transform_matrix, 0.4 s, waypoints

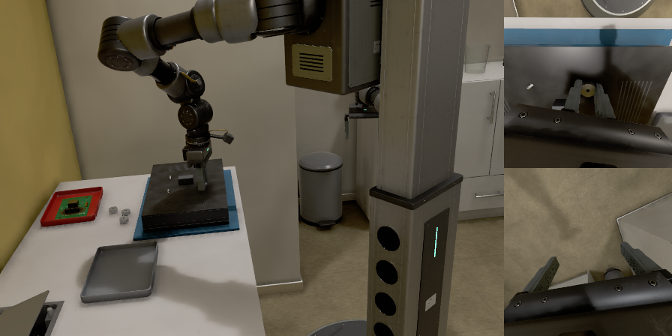R 425 -503 25, 0 0 -100, 74 68 0, 110. L 415 246 75, 0 0 -100, -67 74 0, 23. Base. Camera -702 972 645, 72 -59 -37, -65 -76 -6
right matrix: -0.676 0.737 0.000 0.425 0.737 0.676 0.000 -0.503 0.000 0.000 -1.000 0.025; gripper: 0.110
left matrix: -0.743 -0.670 0.003 0.415 -0.670 0.743 0.000 0.246 -0.002 -0.002 -1.000 0.075; gripper: 0.023
base: 0.000 0.000 0.000

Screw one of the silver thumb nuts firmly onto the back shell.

right matrix: -0.676 0.737 -0.001 0.425 0.737 0.676 0.000 -0.503 0.001 0.000 -1.000 0.025
left matrix: -0.696 -0.718 -0.001 0.414 -0.718 0.696 -0.003 0.247 0.003 -0.001 -1.000 0.073; gripper: 0.038
